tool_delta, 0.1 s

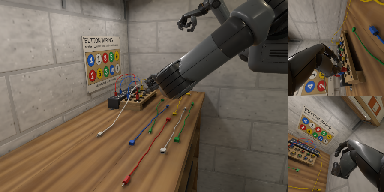R 241 -42 1250, -23 96 14, -83 -27 49, 8, tips 17 29 108, 25 64 109, 6 44 75, -13 40 67. L 4 266 1069, -73 64 24, -12 22 -97, 4, tips 18 -32 123, 25 -60 125, 6 -45 63, -14 -43 56. Base. Camera 1226, -1 27 96, 100 2 0

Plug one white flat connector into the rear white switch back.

R500500500500500500501t500499500i500500500m500500500r500500500 L500464519502499504496t502486496i499515494m500500500r500500500 B500500500
